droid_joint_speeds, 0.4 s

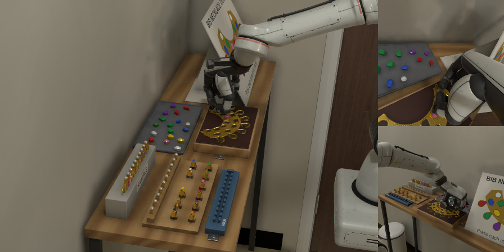R joints -4 -6 118 -57 63 62, 551 -67 885, 0 -1 -100, 58 -82 0, 0, tips 24 51 154, 26 80 156, 9 62 96, -15 59 85, -31 58 78. Torso joints 319. Base. Camera 338 1573 1685, 16 -87 -46, -98 -19 4

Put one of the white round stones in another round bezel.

[0.00, 0.00, 0.00, 0.00, 0.00, 0.01, 0.95, 0.000, -0.010, 0.000, -0.002, 0.013, 0.000, 0.000, -0.001, 0.010, 0.000, -0.004, 0.008, 0.000, -0.004, 0.004, 0.000, 0.000, 0.000, 0.000]
